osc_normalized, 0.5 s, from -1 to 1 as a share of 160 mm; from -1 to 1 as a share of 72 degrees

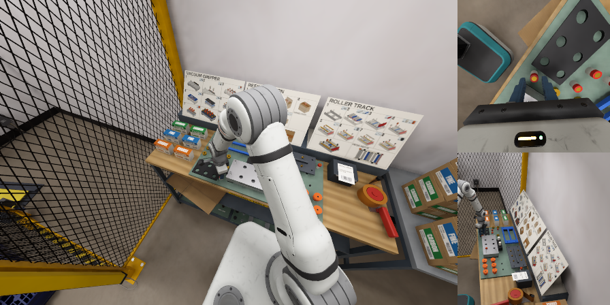R 346 417 848, 0 0 -100, 67 75 0, 33. Base. Camera -9 184 1573, 55 28 -79, 46 -89 0

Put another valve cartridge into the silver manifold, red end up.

[0.007, 0.001, -0.125, 0.000, 0.000, 0.000, 0.40, 0.000, 0.000, 0.000]
